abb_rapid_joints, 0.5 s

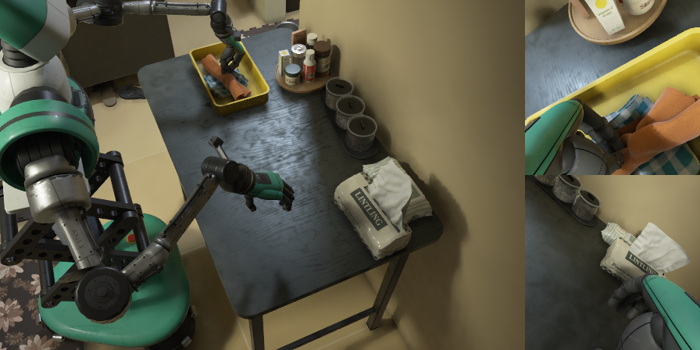R joints 10 69 -9 126 45 -68 40, 465 -305 137, 1 -1 -100, 100 0 1, 56, tips 15 12 124, 21 82 126, 4 82 125, -13 82 122, -28 85 109. L joints 64 46 -62 71 63 -79 33, 557 310 39, -47 -10 -87, -86 -18 49, 0, tips 15 -39 123, 21 -52 125, 4 -52 125, -12 -48 122, -27 -50 110. Torso joints 240. Base. Camera 229 -949 1127, 20 58 -79, 93 -36 -2
T_ROB_R: MoveAbsJ [9.9,68.8,-9.1,126.0,45.5,-67.9,39.9], vmax, fine, tool0;
T_ROB_R: g_MoveTo 55.6;
T_ROB_R: Set_thumb [15.3,11.6,124.0];
T_ROB_R: Set_index [21.1,82.4,125.6];
T_ROB_R: Set_middle [4.4,81.9,125.0];
T_ROB_R: Set_ring [-12.9,82.5,122.1];
T_ROB_R: Set_little [-27.8,85.0,109.1];
T_ROB_L: MoveAbsJ [64.1,45.6,-61.6,70.6,63.3,-78.8,32.6], vmax, fine, tool0;
T_ROB_L: g_MoveTo 0.0;
T_ROB_L: Set_thumb [15.2,-39.0,123.3];
T_ROB_L: Set_index [20.9,-52.2,124.9];
T_ROB_L: Set_middle [3.9,-52.4,124.8];
T_ROB_L: Set_ring [-12.3,-47.7,121.7];
T_ROB_L: Set_little [-27.5,-49.9,109.6];
Set_torso [240.5];
Set_base [0.0,0.0,0.0];

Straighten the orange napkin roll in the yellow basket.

T_ROB_R: g_MoveTo 55.4;
T_ROB_R: Set_thumb [15.4,11.3,124.0];
T_ROB_R: Set_index [21.1,81.6,125.6];
T_ROB_R: Set_little [-28.3,85.2,108.7];
T_ROB_L: MoveAbsJ [67.2,39.9,-61.9,59.4,65.1,-82.0,27.0], vmax, fine, tool0;
T_ROB_L: g_MoveTo 0.3;
T_ROB_L: Set_thumb [16.7,-52.1,118.5];
T_ROB_L: Set_index [19.9,-43.2,121.9];
T_ROB_L: Set_middle [4.1,-47.5,123.1];
T_ROB_L: Set_ring [-12.3,-46.8,121.6];
T_ROB_L: Set_little [-27.5,-49.3,109.5];
